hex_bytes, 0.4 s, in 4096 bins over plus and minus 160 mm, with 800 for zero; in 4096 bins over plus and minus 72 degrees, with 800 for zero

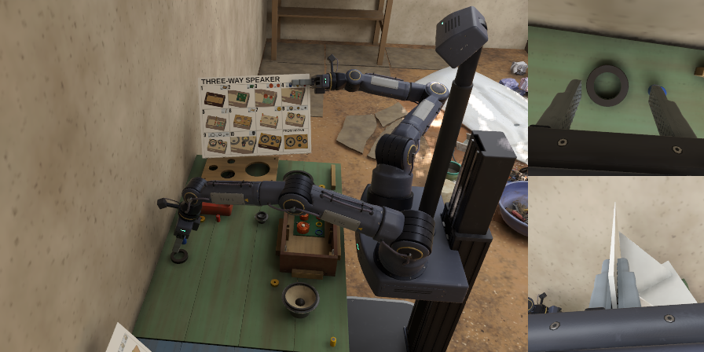R 121 842 1656, -100 0 -8, -7 50 87, 3. L -274 1134 1114, -34 94 2, 5 -1 100, 70. Base. Camera 1209, 0 61 79, 100 -1 0

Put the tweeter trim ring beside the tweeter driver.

800800800800800800FFF7DF7C18918048028045E3800800800
